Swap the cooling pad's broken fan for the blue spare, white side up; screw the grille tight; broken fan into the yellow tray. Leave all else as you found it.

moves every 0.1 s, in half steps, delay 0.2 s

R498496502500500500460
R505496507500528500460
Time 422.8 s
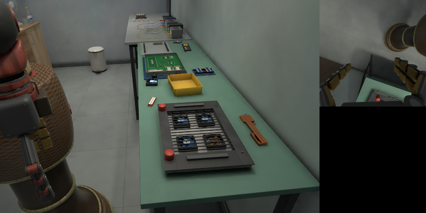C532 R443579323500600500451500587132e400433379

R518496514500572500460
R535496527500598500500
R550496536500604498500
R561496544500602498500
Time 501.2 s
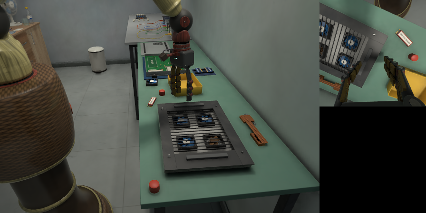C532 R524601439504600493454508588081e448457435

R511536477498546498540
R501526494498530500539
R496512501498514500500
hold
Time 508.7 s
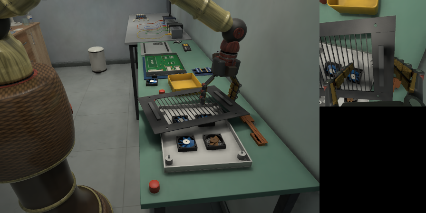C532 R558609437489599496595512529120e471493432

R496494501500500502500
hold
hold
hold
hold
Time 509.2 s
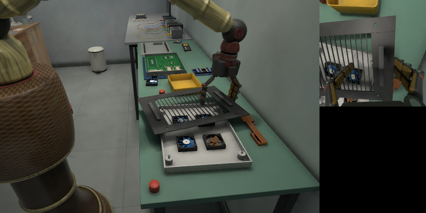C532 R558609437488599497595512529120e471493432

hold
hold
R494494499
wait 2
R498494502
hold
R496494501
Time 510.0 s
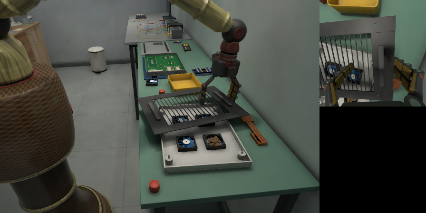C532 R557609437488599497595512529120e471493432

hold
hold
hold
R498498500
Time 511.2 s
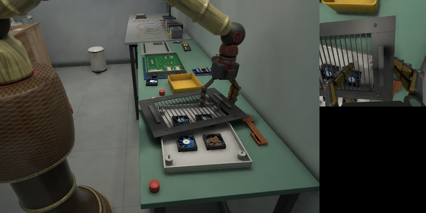C532 R558612437490599497595511529120e471494432

R496504500
R496504501
R498502502500500500500
R498500502500500498500
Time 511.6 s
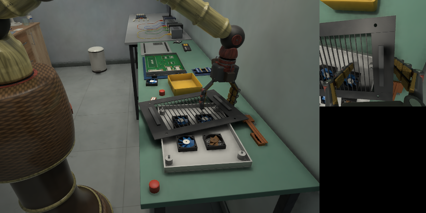C532 R557615437489599497595511529120e472496432

hold
R496500500500500498500
hold
hold
R496496501500500502500
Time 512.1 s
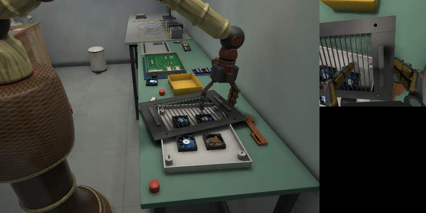C532 R558615437490599497595511529120e472497432

hold
hold
R496496500
R496494501
hold
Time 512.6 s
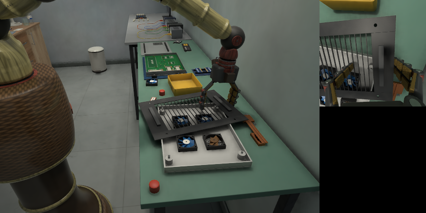C532 R558615437489599497595511529120e472497432

hold
R496494500
R496496500500500500510
R496496500500500500506
R496496500500500500500
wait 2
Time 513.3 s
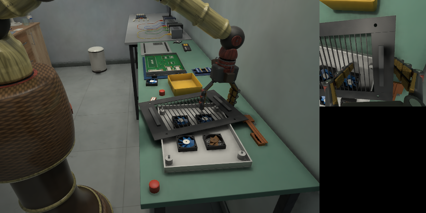C532 R558615437490599497595511529120e472496432

hold
hold
hold
R498474502500500496500
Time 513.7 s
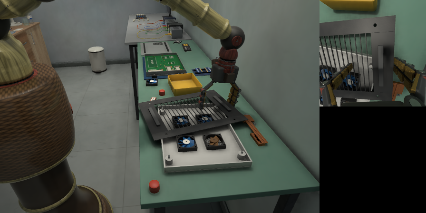C532 R558615437489599497595511529126e472497432

R500452498500500496460
R495430475500502498460
R484430448500504498460
R478448419500510496500
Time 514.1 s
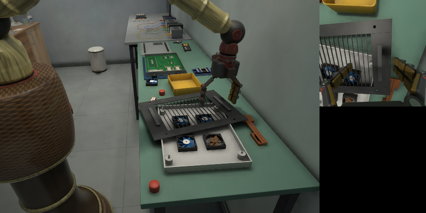C532 R558609436491600498595509528126e471492431

R469476395500516496460
R464494385500516496463
R464496387501516494500
R463496391501516494500
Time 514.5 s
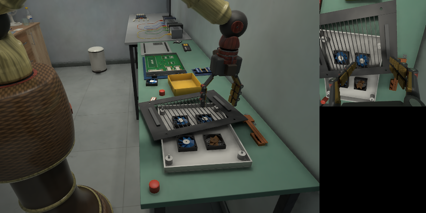C532 R553601417494600499598506520104e466480422

R464494397501514494500
R470496414499512496500
R478500433498510498500
R483504458
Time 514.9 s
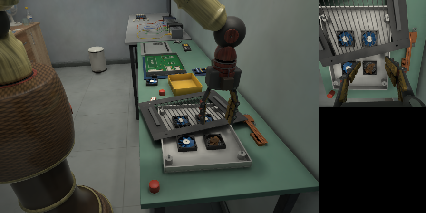C532 R546601393499600501600501509080e461474409

R489506476498502500500
hold
hold
R498494502
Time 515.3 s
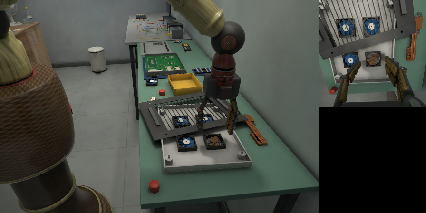C532 R543602385500600500600500505080e459473403

hold
hold
hold
R498496500
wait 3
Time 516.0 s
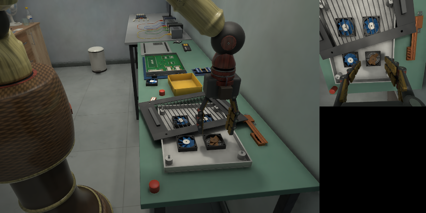C532 R543602385500600500600500505080e459473403

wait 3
R500514502500500500493
R500530502
R498542502
R498538502
R496528501
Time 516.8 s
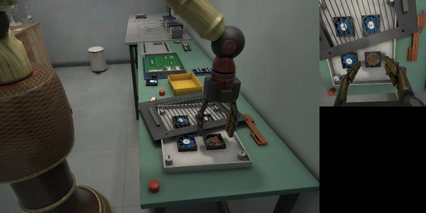C532 R544606385499600500600501505080e460476403

R498514502
hold
hold
hold
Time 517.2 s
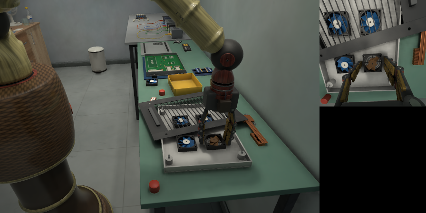C532 R544613385499600500600501505073e462480403

R496496500500500500482
hold
hold
R498496502
hold
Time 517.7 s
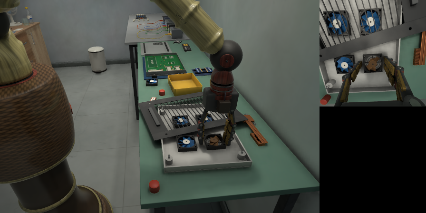C532 R544613385499600500600501505073e462480403

hold
hold
hold
hold
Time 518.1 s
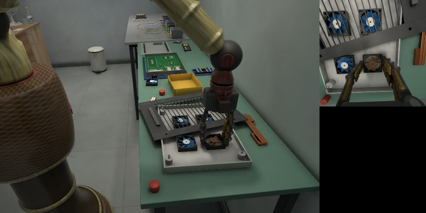C532 R544613385499600500600501505061e462480403

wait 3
R498484500
R498470500
R498454502
R495446509500498498500
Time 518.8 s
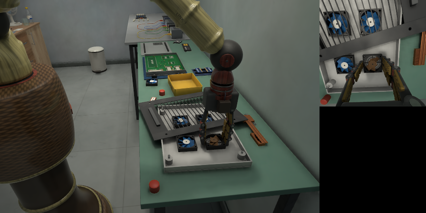C532 R544612385499600500600501505061e462480403

R493444537500488500500
R489452571500474500500
R486468599500458500500
R484486615500444502500
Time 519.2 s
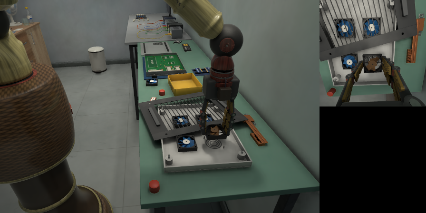C532 R543602388500600500600500509061e459472405

R483496621500442502500
R483496619502444500500
R483496619502446500500
R481494619502448500500
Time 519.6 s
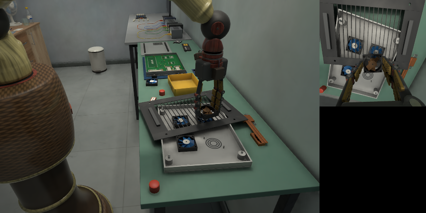C532 R541599412500600499589501545061e457467418

R483496621502448500500
R483496621502446500500
R483498621500446500500
R483496621500446500500
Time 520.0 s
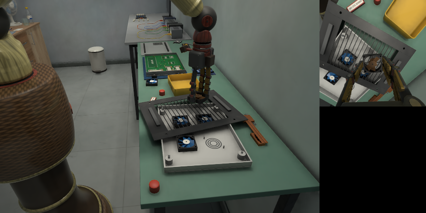C532 R537599438500600499564500577061e455465431

R483496621502446500500
R483496619502446500500
R484498611502442500500
R485498601502440500500
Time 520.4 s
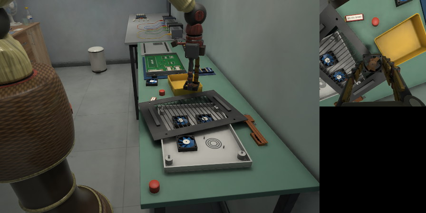C532 R534599465500600499527501596061e453465445

R487504585502458500500
R490510565500480500500
R493514537
R496514516502498498500
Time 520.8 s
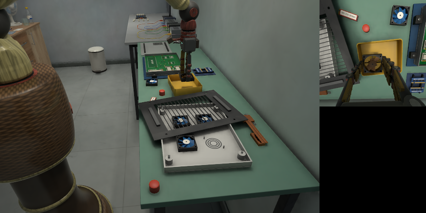C532 R531599487500600499488501599061e452468457

R498508502
hold
hold
hold
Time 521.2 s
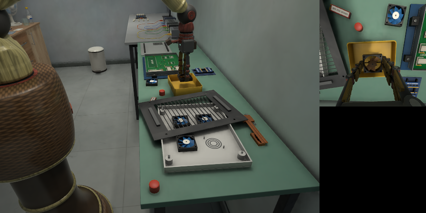C532 R531603493500600500484500599061e452471460

R498496498
hold
R499496496
hold
R499496496
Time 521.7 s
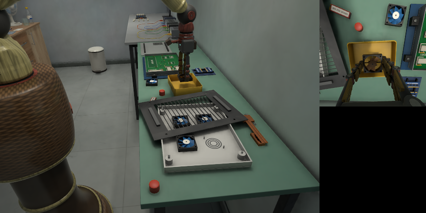C532 R531603493500600500484500599061e452471460

hold
hold
hold
R497516496
R495536493
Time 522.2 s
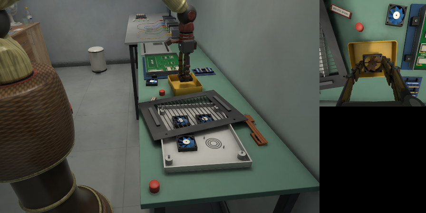C532 R531603492500600500484500599061e452471459

R495546495
R498538498
R498526498
R498514498
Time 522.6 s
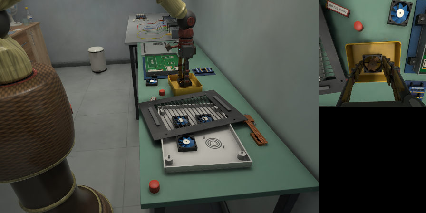C532 R530610491500600500484500599061e454475460

R498504500
hold
hold
hold
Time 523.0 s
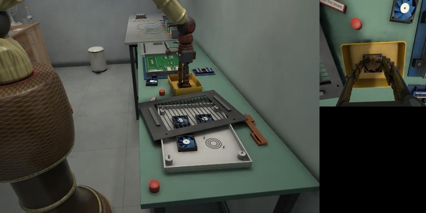C532 R530614491500600500484500599061e455478460

hold
hold
R498498500
hold
hold
hold
R498498498500500500512
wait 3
